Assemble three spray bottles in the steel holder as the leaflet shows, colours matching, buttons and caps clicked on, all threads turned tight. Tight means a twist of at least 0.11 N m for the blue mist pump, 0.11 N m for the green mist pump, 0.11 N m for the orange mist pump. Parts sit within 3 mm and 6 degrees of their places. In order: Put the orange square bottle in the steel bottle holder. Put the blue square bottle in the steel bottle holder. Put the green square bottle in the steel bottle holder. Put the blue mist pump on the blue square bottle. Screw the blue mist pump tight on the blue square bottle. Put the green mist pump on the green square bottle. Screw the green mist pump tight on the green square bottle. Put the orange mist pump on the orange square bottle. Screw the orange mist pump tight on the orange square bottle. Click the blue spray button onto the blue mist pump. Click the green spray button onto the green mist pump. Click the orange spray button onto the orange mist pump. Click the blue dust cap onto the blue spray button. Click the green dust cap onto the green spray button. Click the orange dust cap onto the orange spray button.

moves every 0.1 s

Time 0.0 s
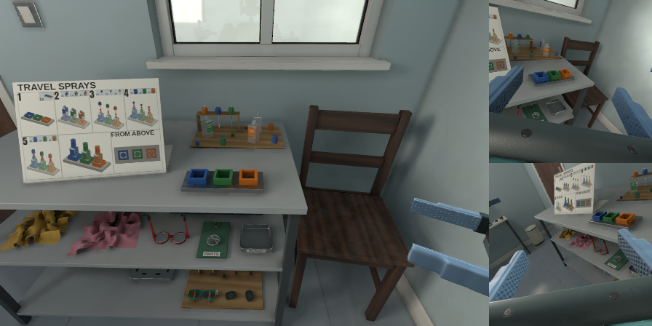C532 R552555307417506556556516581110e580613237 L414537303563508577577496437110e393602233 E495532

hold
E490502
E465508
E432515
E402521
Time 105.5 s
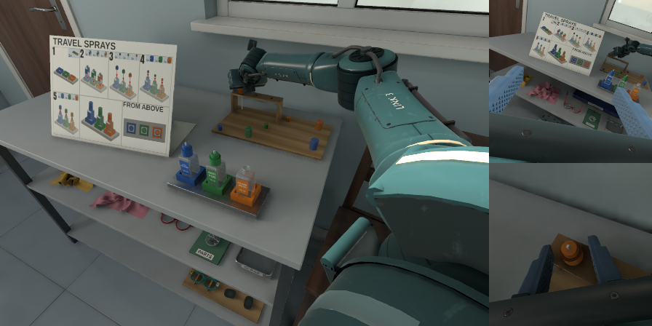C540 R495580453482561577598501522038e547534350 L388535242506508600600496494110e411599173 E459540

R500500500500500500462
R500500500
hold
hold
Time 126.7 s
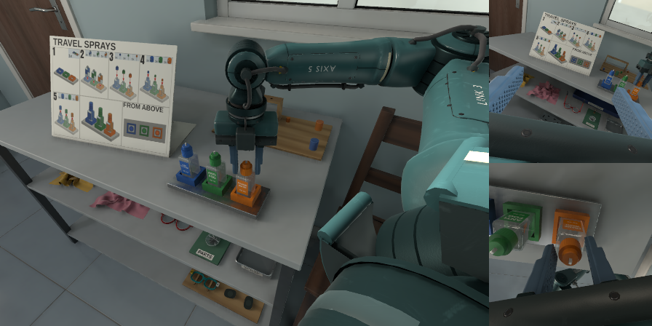C540 R498581347500600500600500504035e573526341 L388535242506508600600496494110e411599173 E459540

R500499500500445500500
R500500500500446500500
R500500500500447500500
R500500500500446500500
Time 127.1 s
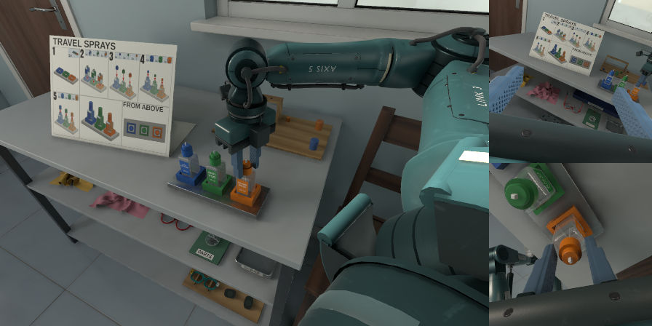C540 R498581347499600501568500573035e573526341 L388535242506508600600496494110e411599173 E459540

R500500500500446500500e500500500
R500500500500446500500
R500500500500446500500
R500501500500446500500e499501500
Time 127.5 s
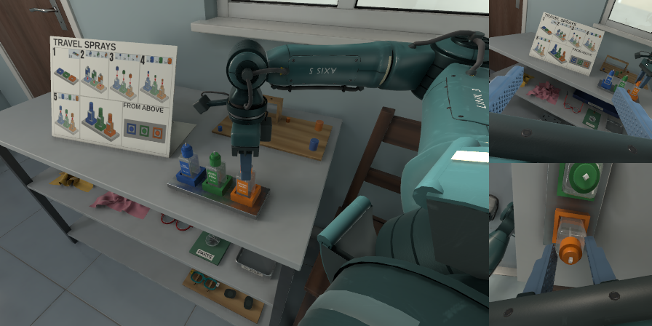C540 R498582347499600501506500600035e573527341 L388535242506508600600496494110e411599173 E459540

R500500500500446500500
R500499500500446500500
R500500500500446500500e499500500
R500500500500449500500
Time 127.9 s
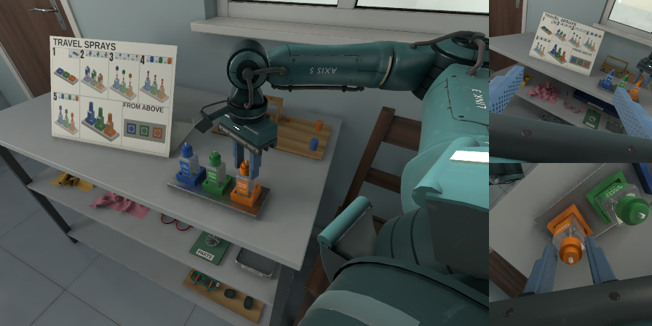C540 R498582347499600500434499575035e573528341 L388535242506508600600496494110e411599173 E459540

R500500500500467500500
hold
hold
hold
R500500500500500500465
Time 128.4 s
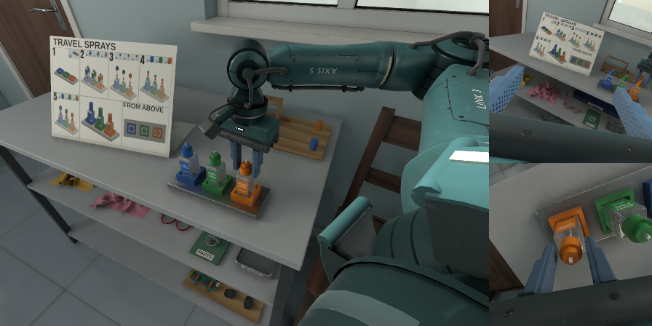C540 R498582347498600500416499554035e574528341 L388535242506508600600496494110e411599173 E459540

hold
hold
hold
R500500500500512500500
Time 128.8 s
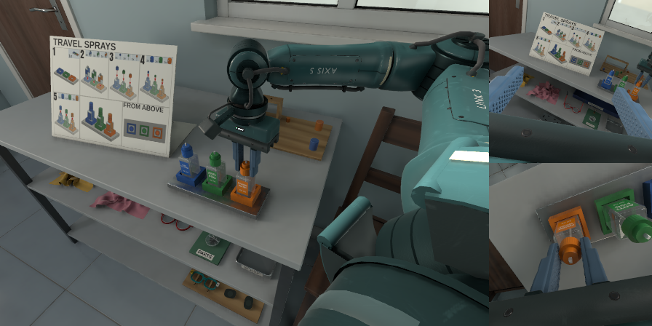C540 R498582347498600500415499553025e574528341 L388535242506508600600496494110e411599173 E459540

R500500500500532500500
R500500500500548500500e498497500
R500500500500553500500
R500500500500554500500
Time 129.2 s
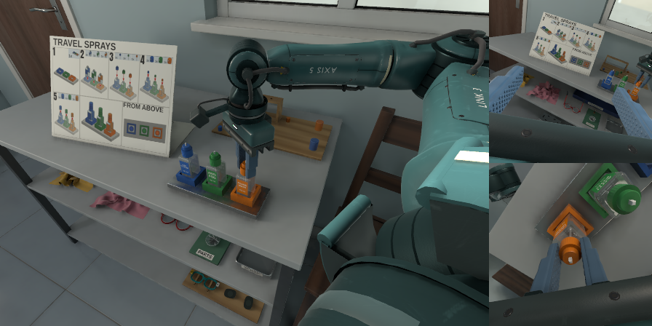C540 R498582347499600500459499591025e573527341 L388535242506508600600496494110e411599173 E459540

R500500500500554500500
R500500500500554500500e499498500
R500500500500554500500
R500500500500554500500
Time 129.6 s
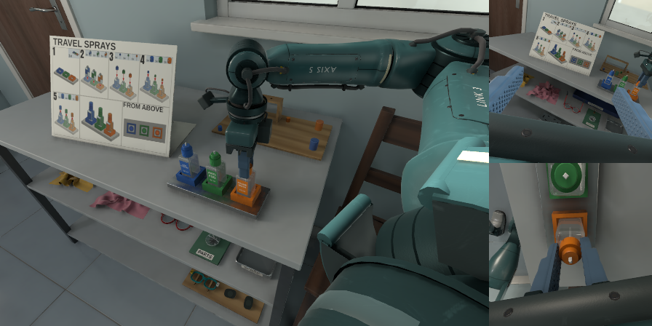C540 R498581347499600500535500594025e573527341 L388535242506508600600496494110e411599173 E459540

R500500500500553500500e499498500
R500500500500554500500
R500500500500554500500
R500500500500554500500
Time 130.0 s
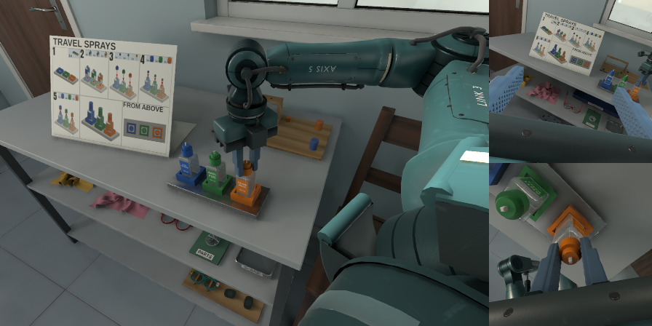C540 R498581347499600500591501542025e573526341 L388535242506508600600496494110e411599173 E459540

R500500500500553500500e499497500
R500500500500554500500
R500500500500554500500
R501501500500550500500
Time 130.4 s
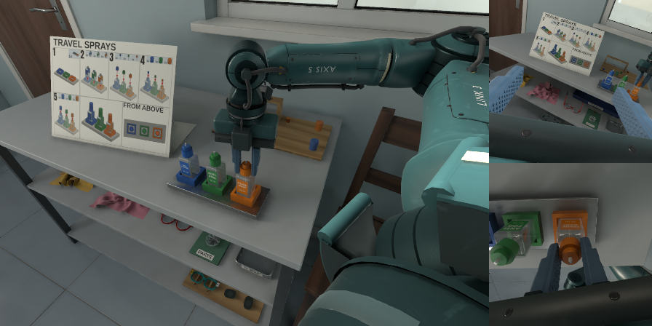C540 R498582347499600500594501467025e573526341 L387535242506508600600496494110e411599173 E459540

R501501500500544500500e500497499
R500500500500536500500
R500500500500530499500
R500500500500524499500
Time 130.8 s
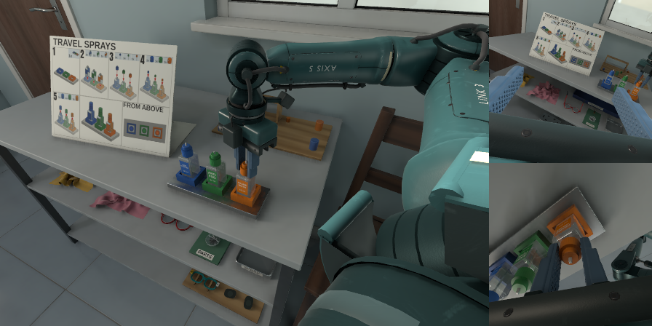C540 R498582347499600500564500423025e573525341 L388535242506508600600496494110e411599173 E459540

R500500500500519500500
R501500500500513500500
R501500500500507500500
hold
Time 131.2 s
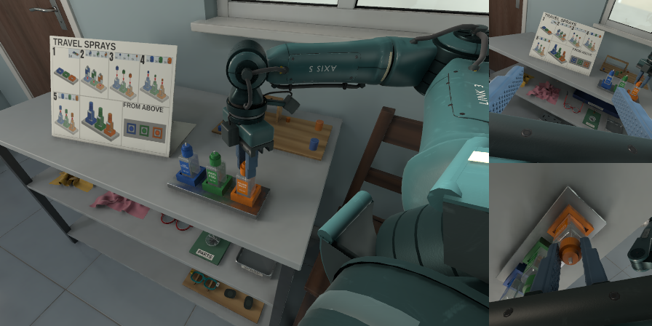C540 R498582347499600500548500412025e573526341 L388535242506508600600496494110e411599173 E459540

R500500500
hold
R500500500500500500513
hold
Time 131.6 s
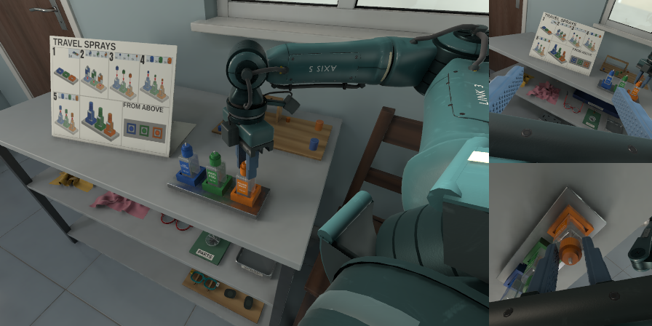C540 R498582347499600500548500412034e573525341 L388535242506508600600496494110e411599173 E459540

hold
hold
R500493501
R499481502
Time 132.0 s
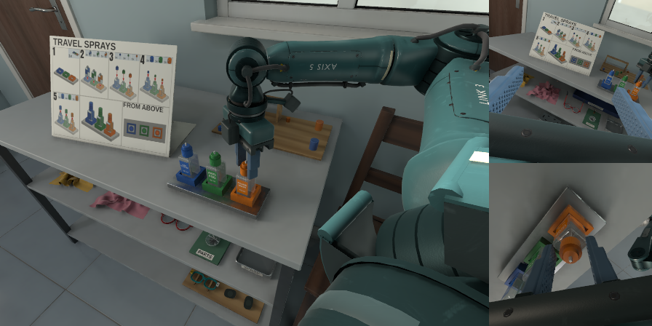C540 R498580347499600500547500412038e573525341 L388535242506508600600496494110e411599173 E459540

R496474511503496500500
R492475526508490501500
R489482538512484501500
R487491543515479500500e491493503
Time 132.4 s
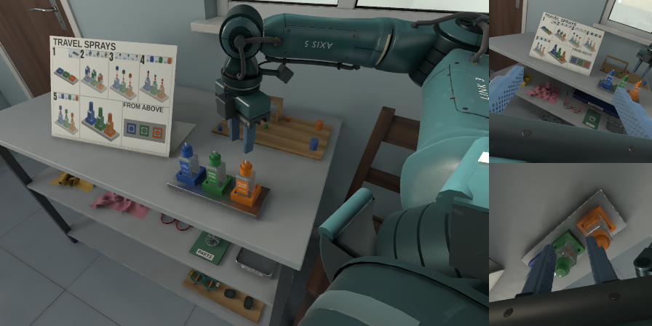C540 R495571359497599512561511422038e571522342 L388535242506508600600496494110e411599173 E459540

R487499543517477499500e492496503
R487503543518477498500e493498503
R487505543518477497500e493500503
R487507543519478496500e493501503
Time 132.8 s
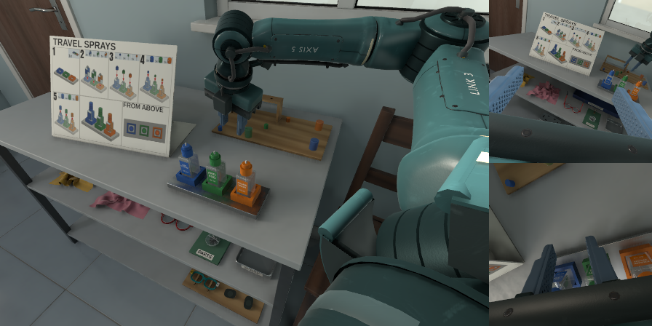C540 R489572377493593535583525451038e567521343 L388535242506508600600496494110e411599173 E459540

R488508542519478495500
R488509542519479493500
R488511541520479492500
R488513540520480491500
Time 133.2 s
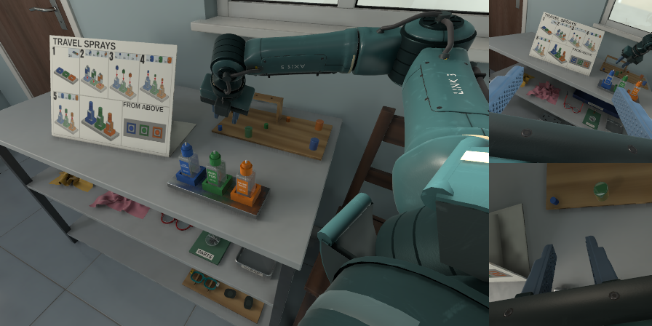C540 R484575394488582556596524485038e564522345 L388535242506508600600496494110e411599173 E459540

R488515539520481490500
R489517538520482488500e485504506
R490520535519484488500e484505506
R491523532517487490500e483508506
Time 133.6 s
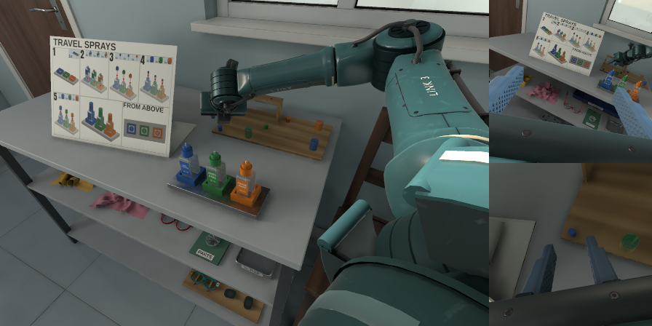C540 R480583410485566574599508513038e557525347 L387535242506508600600496494110e411599173 E459540

R492524527512491493500
R495522520506495496500
R497516512
R499509505
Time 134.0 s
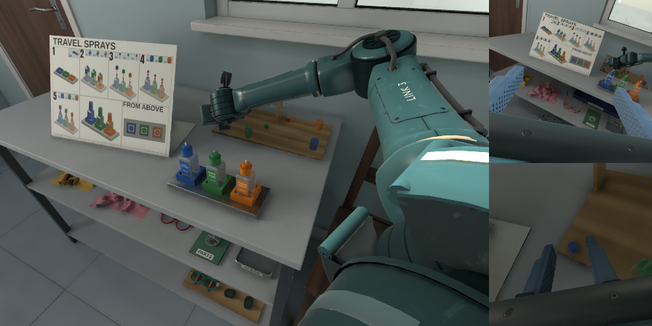C540 R478590417484561578598501520038e552528349 L388535242506508600600496494110e411599173 E459540

hold
hold
R499508505500500500497
R498516510
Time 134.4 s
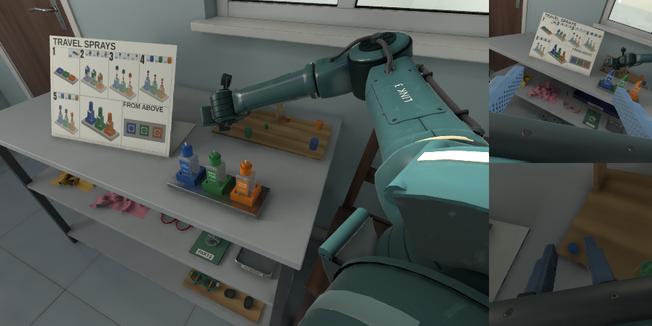C539 R478591418484561578598501519034e551529349 L387535242506508600600496494110e411599173 E459540

R497519511
R498515509
R499512507
R499509505
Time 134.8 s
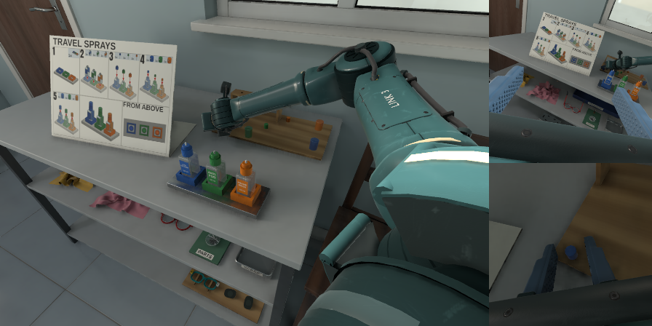C540 R477598422484561578598501519035e547532350 L388535242506508600600496494110e411599173 E459540

R499505503
hold
hold
hold
R500500500500500500466
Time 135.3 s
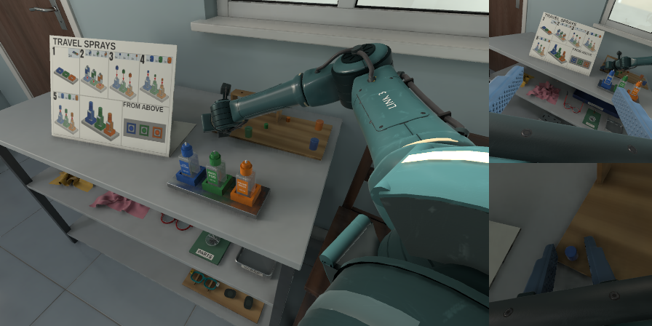C540 R477599423484561578598501520034e546533350 L388535242506508600600496494110e411599173 E459540

hold
hold
hold
hold
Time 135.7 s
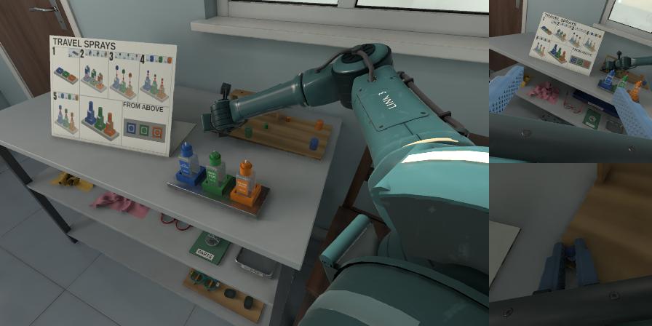C540 R477599423484561578598501520013e546533350 L388535242506508600600496494110e411599173 E459540

hold
R501494496
R502485490500499500500e509489498
R501475480500497501500
R499471470500493500500
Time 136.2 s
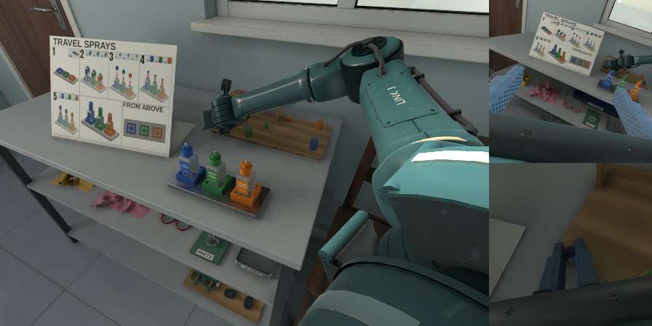C540 R477594419482560578598502522013e550530349 L388535242506508600600496494110e411599173 E459540

R498470463500489500500e533497492
R496471459500485500500
R494472456500483500500
R492474454500483500500
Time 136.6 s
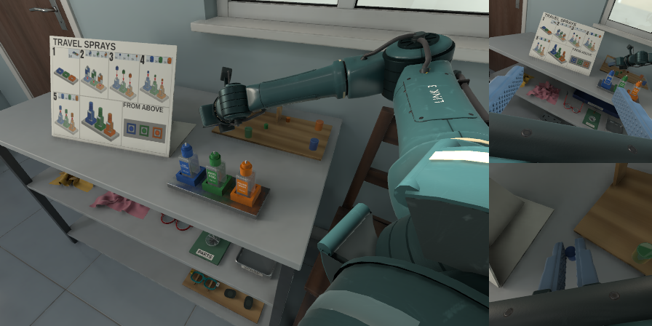C540 R476582402467560573592501540013e564528346 L387535242506508600600496494110e411599173 E459540

R492476452500483500500
R492478452500483500500
R492478451500483500500
R491478451500483500500e515497491
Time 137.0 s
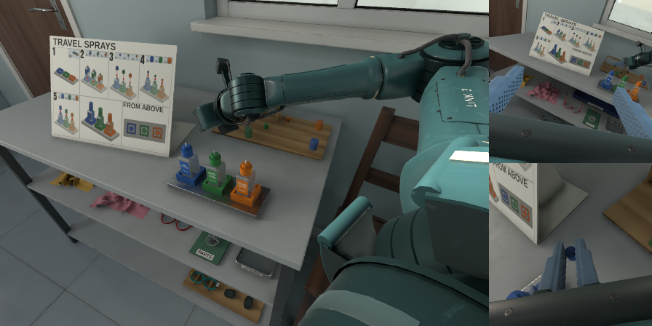C540 R473572382451560563580501561013e574528341 L388535242506508600600496494110e411599173 E459540

R492481453499485500500e512497493
R492484457499487500500e508497495
R493489464500491500500e502496498
R493495473
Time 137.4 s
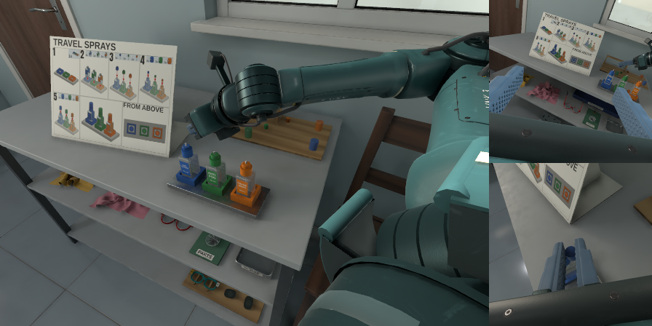C540 R470565364440560553567501574013e577527339 L388535242506508600600496494110e411599173 E459540

R495499483
R497500492499499500500
hold
hold
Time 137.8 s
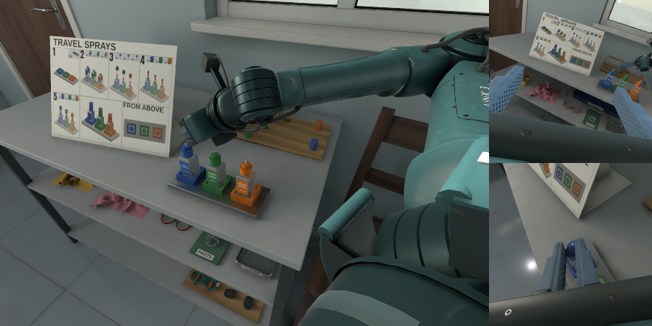C540 R468565359440560552566502575013e576526340 L388535242506508600600496494110e411599173 E459540

hold
R492505507
R485510513
R485513512
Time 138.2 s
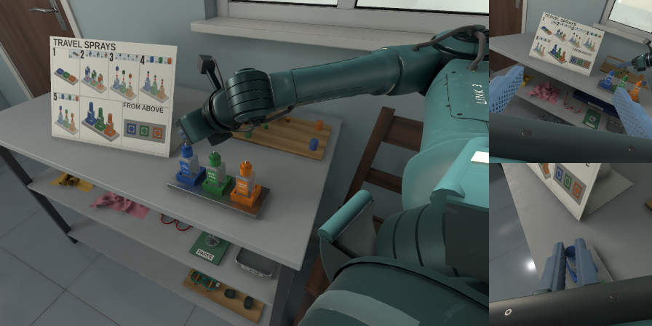C540 R465567362440561552566502575013e572525341 L388535242506508600600496494110e411599173 E459540

R492512507
R497511503
R499509501
R500508500
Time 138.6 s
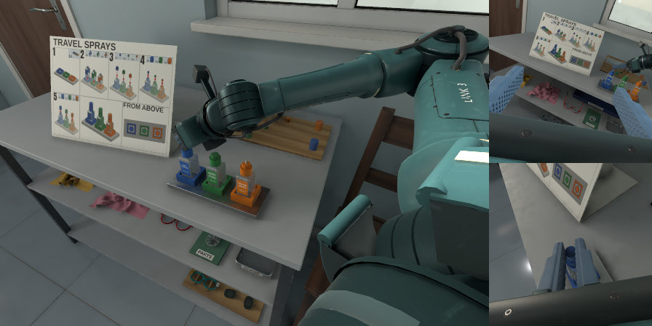C540 R463571364440560552566502575013e570526343 L388535242506508600600496494110e411599173 E459540

R500508500
R500508500
R500508500
R500504500
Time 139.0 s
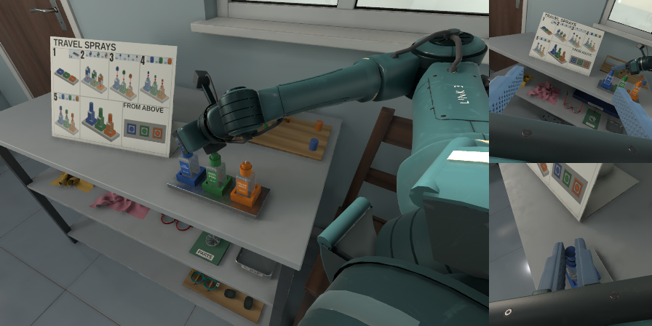C539 R463573364439559553566501575013e569527343 L387535242506507600600496494110e411599173 E459540

R501500500
hold
R500500500
hold
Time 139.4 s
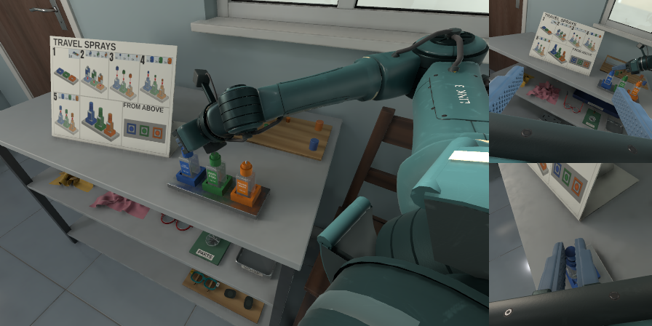C540 R463573364440560552566502575013e569527343 L388535242506508600600496494110e411599173 E459540

hold
R500500500500500500521
hold
hold
hold
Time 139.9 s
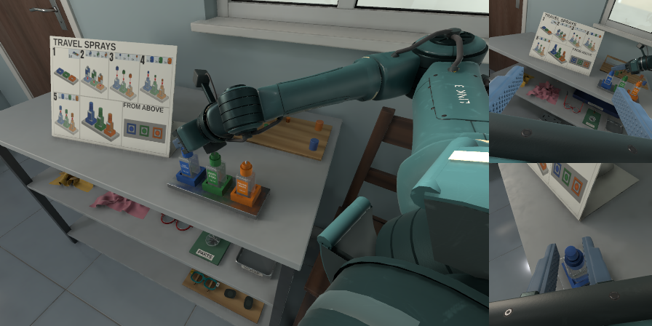C540 R463573364440560552566502575034e569527343 L388535242506508600600496494110e411599173 E459540

R501498500
R505489501
R511482503500501500500e512496493
R521486514500503499500e520500489
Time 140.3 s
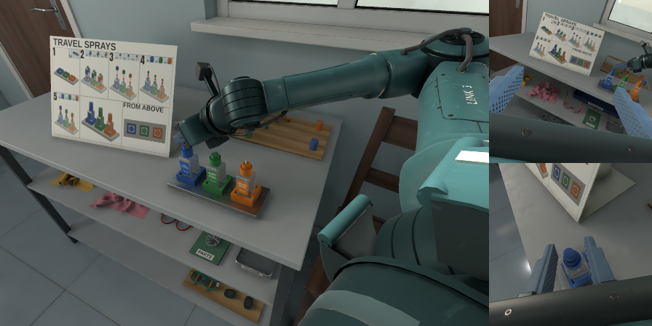C540 R465569364440560552567502575034e572526342 L388535242506508600600496494110e411599173 E459540

R530496527500506499500e525509487
R536506536499509499500e526514486
R537511538499511499500
R536514538499512499500
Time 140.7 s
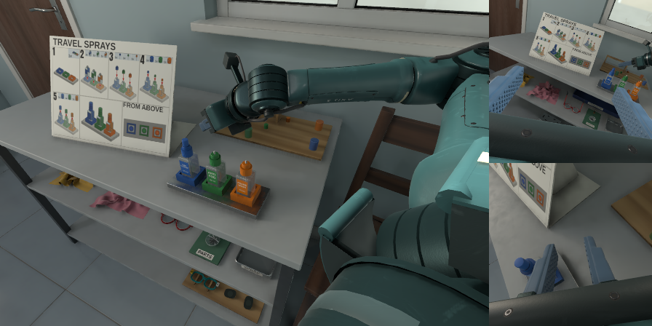C540 R479570377447562558575501566034e582531336 L387535242506508600600496494110e411599173 E459540

R535515538499512499500
R535516538499512499500
R535516538499512500500
R535517538500512500500
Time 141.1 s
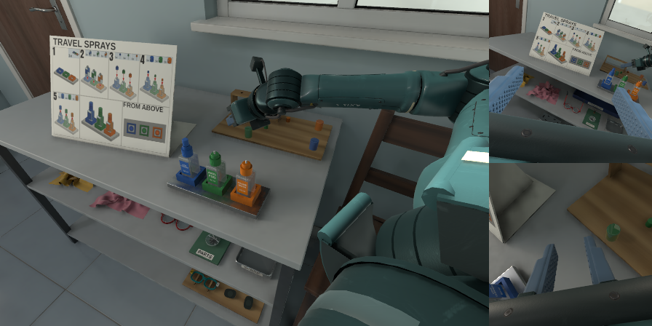C540 R492576391457563565584502554034e587535333 L387535242506508600600496494110e411599173 E459540

R535517538501512500500
R534518538500513499500
R533517537500512500500
R529516534501510500500
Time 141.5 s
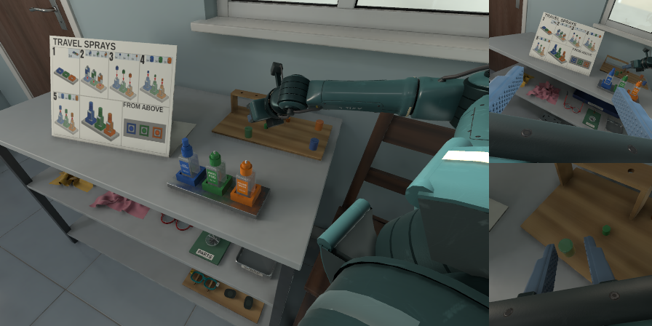C540 R508584409470563572593502537034e588536332 L388535242506508600600496494110e411599173 E459540

R526516530501507500500
R518515524
R512512517500502500500
R505507509
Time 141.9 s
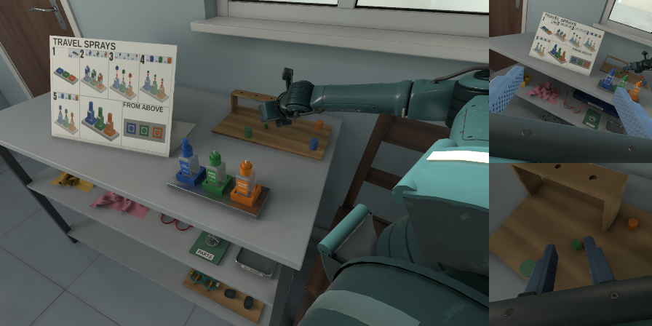C540 R516590420475563574595502531034e586537334 L388535242506508600600496494110e411599173 E459540

hold
R500500500
hold
R500501501
R498508505
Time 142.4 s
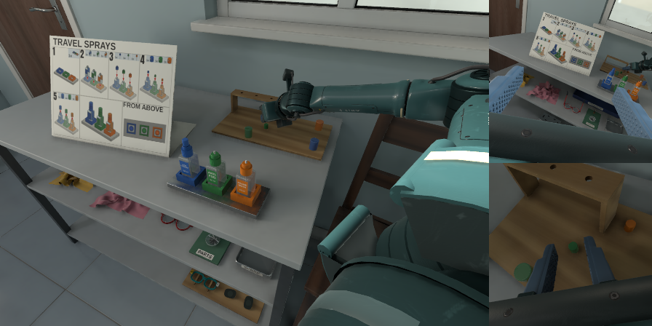C540 R517591421476562574595501530034e586537334 L388535242506508600600496494110e411599173 E459540

R497516509500499500500
R497518510
R498515509
R497511507
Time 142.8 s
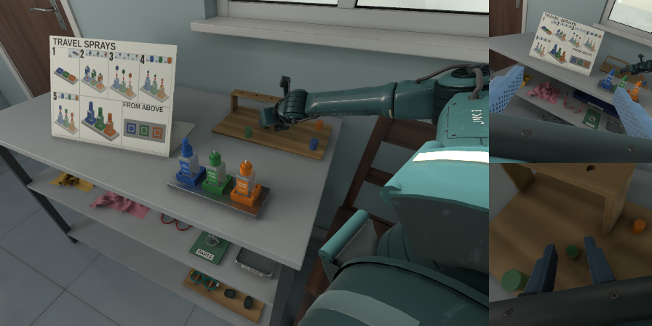C540 R515597425475563574595501531034e581537337 L388535242506508600600496494110e411599173 E459540

R498509505
R499505502
hold
hold
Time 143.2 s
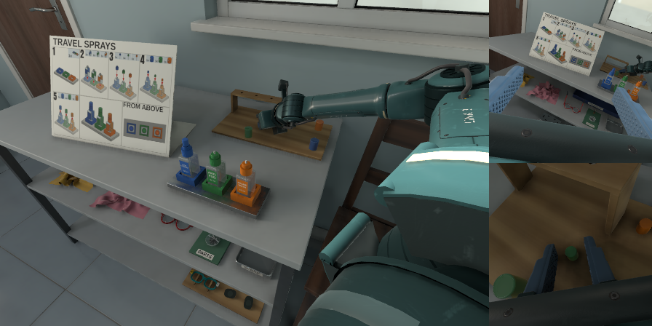C540 R515599426475562574595501531034e580537338 L388535242506508600600496494110e411599173 E459540

hold
R500500500500500500466
hold
hold
hold
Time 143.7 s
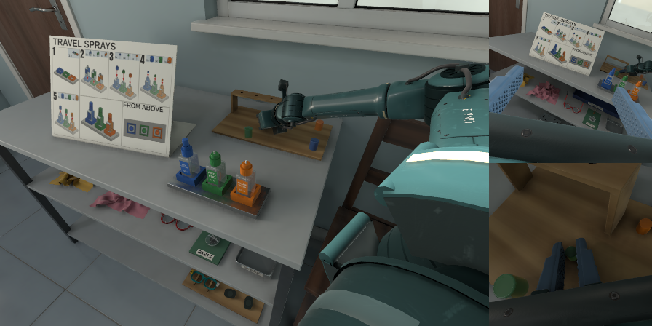C540 R515599426475562574595501531014e580537338 L388535242506508600600496494110e411599173 E459540

hold
hold
R500499499
R501491493
R500481485500499500500
